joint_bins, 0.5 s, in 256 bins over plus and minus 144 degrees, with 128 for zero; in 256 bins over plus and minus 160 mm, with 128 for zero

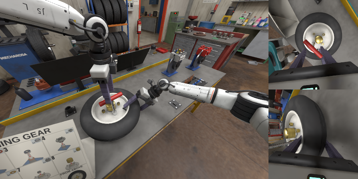R joints 73 29 -92 77 -61 51 24, 497 18 877, -9 70 -71, 9 -71 -70, 94. L joints 136 19 -131 98 -48 70 146, 442 113 1065, -1 3 -100, 100 2 -1, 66. Torso joints 393. Base. Head 0 43. Camera 153 0 1367, 73 0 -68, 0 -100 0

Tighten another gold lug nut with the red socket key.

128 128 128 128 128 128 128 168 127 129 127 130 127 125 129 131 128 128 128 128 128 128
